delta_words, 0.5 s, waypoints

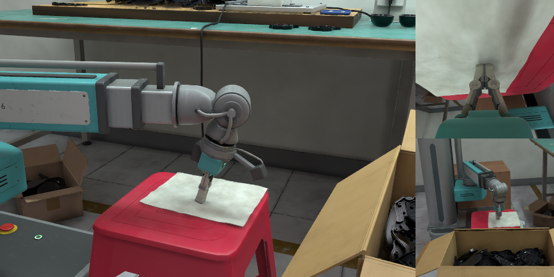R -8 395 790, -28 96 4, -34 -6 -94, 0. Camera 863, 0 33 95, 100 -1 0

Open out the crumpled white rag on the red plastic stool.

R left 4 near 15 tipnear 1 open 1
